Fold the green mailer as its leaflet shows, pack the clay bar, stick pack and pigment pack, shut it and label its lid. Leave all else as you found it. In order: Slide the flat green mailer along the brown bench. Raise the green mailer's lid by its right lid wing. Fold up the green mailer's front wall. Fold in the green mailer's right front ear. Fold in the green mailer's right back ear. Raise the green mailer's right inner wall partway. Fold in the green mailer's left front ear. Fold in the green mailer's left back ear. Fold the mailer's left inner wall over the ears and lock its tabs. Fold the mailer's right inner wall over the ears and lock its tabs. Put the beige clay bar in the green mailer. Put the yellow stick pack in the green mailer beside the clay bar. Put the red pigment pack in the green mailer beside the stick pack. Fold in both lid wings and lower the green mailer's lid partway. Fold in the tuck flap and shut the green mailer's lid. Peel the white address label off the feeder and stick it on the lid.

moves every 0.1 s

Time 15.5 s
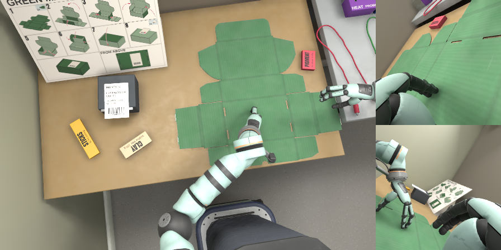C579 R606719311444581483419451533041t513512605i518566606m504566605e637702243 L551745295500600502470502404081t513510603i518411604m503405604e491706220

R495501503482511501500t500499500i500498500m500499500 L492503474498499501500m500508502
R495502503482511501500t500502500i500498500m500497500 L492503474m501509502
R495502503481511501500t500508499i500492499m500495499 L492503474m500510502
R495501503481511501500t501521495i500485497m500492498 L492503474t501502499m500511502
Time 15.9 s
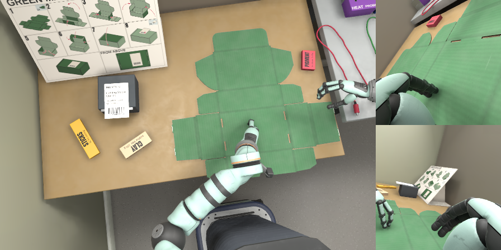C579 R604721313439573470428463559033t513516605i518561605m504562605e637702243 L549745284500600502471501404081t512510604i518411604m504406604e487711212

R495501503482511501500t500502500i500498500m500499500 L491503474498499500500m500511502
R495502503482511501500t500495501i500505501 L492503474m500511503
R495502503481510501500 L492503474m500511503e490505485
R495502502481510501500i500504500 L492503474
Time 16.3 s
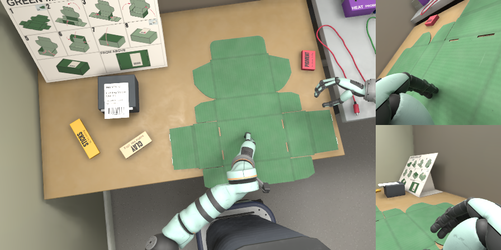C579 R602722314432562461439483578028t513520604i518560606m503561605e637702243 L546745274500600502472502404081t513511603i518411604m503408605e482714204

R495502502482511501500 L492503474m501512502
R495502502482511501500 L493503476497499501500
R495502502481511501500 L495503484t499499500m501512502
R495502503481511501500 Lt499499501m500512502
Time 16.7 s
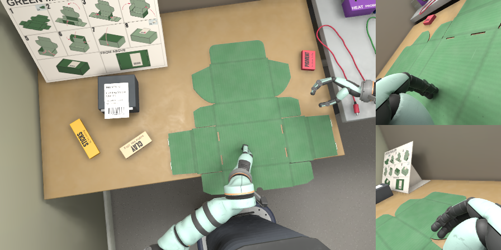C579 R599723315424549456453507588031t513518605i518561605m503561605e637702242 L543744265500600502473502404081t513511603i518411604m504410605e479716197

R495502503482511501500
R495502502482511501500
R495502502481511501500e496502500
R495502502481510501500
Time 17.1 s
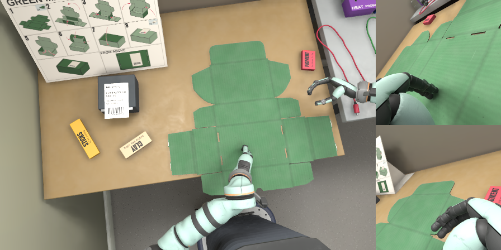C579 R597724317416535458468532589031t513518605i518561605m504561605e637703241 L544744265500600502473502404081t512511603i518411604m504410605e479716197

R495502502482510501500
R495502501482511501500
R495502501481511501500 Lm499512503
R495502501481511501500
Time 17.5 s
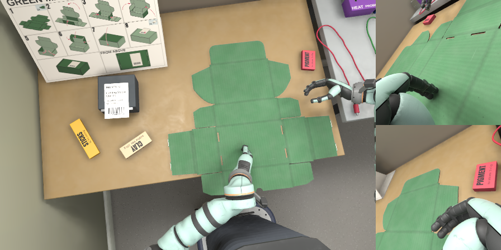C579 R595726318409521464481557580031t513518605i518561605m504561605e636704241 L544744265500600502473502404081t512511603i518411604m504410605e479716197

R495501502481511501500 L498504498
R495502502481511501500
R495502501482511501500
R495502501482510501500
